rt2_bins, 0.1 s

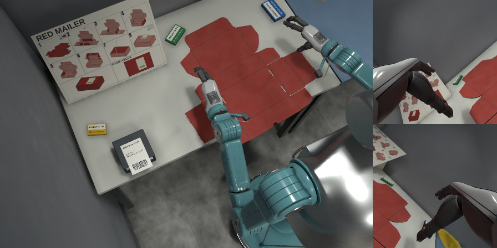R 550 -168 946, 62 16 -77, 75 19 64, 96, tips 15 -12 123, 21 106 124, 4 106 125. L 509 216 945, 64 -2 -77, -77 3 -64, 96, tips 15 12 123, 21 -106 124, 4 -106 125. Base. Camera 19 512 2122, 31 -14 -94, -42 -91 0

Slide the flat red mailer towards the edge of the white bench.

0 128 128 121 128 128 128 0 128 128 128 128 128 128 128 128 128 128 128 121 128 128 128 0 128 128 128 128 128 128 128 128 128 128 128 128
